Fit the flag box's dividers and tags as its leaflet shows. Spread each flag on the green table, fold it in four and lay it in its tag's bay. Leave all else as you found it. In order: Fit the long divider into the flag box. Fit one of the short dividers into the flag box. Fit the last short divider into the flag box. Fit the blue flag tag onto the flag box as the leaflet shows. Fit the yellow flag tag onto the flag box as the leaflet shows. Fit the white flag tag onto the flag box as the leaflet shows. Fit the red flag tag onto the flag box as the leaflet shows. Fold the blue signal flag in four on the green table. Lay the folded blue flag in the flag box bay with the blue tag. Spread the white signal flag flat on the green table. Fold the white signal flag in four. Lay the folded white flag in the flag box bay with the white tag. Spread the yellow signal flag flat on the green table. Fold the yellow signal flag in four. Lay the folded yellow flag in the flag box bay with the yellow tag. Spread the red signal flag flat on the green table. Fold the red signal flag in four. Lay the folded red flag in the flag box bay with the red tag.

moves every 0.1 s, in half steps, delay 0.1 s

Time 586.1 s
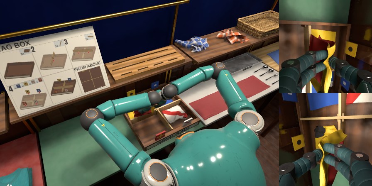C545 R524705438472582550540557428000t500487645i512505646m488505646e607648441 L502705426472582550460443571000t500512644i512495645m488494647e456648357

R469512557520500512500 L468512555520500512500
R471516552517500511500 L471512552519500510500
R475518546514500509500 L474518544514500509500
R486524529505500502500 L485524527505500502500
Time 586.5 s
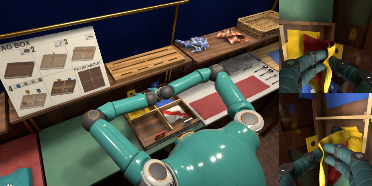C545 R517708449466573560536568436000t500487645i512505646m488505646e606653441 L496708437466573560464431563000t500512644i512495645m488494647e456652359

R495526508495500498500 L495526508497500497500
R502528495490500495500 L502528495489500494500
R506528489487500494500 L506530487486500492500
R511526483486500492500 L509526484486500492500
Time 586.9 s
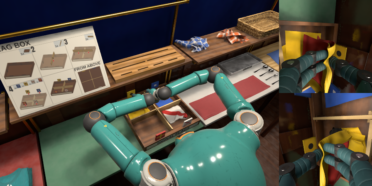C545 R517714450469577555538563432000t500487645i512505646m488505646e605655441 L496715437469577555462437567000t500512644i512495645m488494647e457655359

R512524480486500492500 L510524481486500492500
R513522478486500492500 L511522479488500492500
R513522478486500492500 L513522478488500492500
R513522478486500492500 L512522476486500492500
